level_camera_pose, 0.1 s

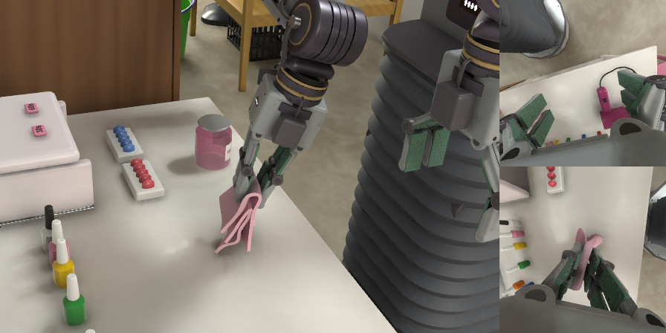R 40 511 749, -31 95 -2, 95 31 6, 16. L 238 384 560, 0 100 0, 40 0 -92, 112. Camera 618, 4 54 84, 100 -7 0
R510628437469595498595531506016 L559596390500600500540500408112

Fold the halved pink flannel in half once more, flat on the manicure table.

R506630437477597498597523506015 L560596390500600500540500408112
